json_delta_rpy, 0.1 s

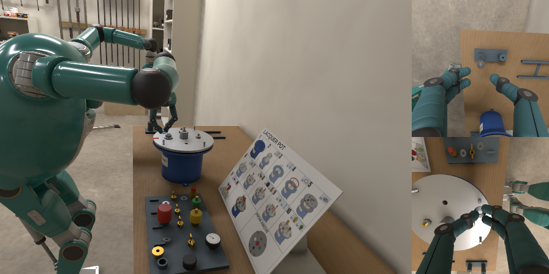R 405 -117 225, 1 0 -100, -100 -3 -1, 4, tips 0 -11 146, 12 10 147, -12 10 147. L 395 423 248, 1 0 -100, 100 -1 1, 34, tips 0 26 145, 12 -25 147, -12 -25 146. Base. Camera 296 -1024 561, 27 89 -37, 96 -26 9

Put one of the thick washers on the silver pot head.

{"right": {"position": {"x": -0.4, "y": -2.0, "z": -3.8}, "grip": 0.00}}
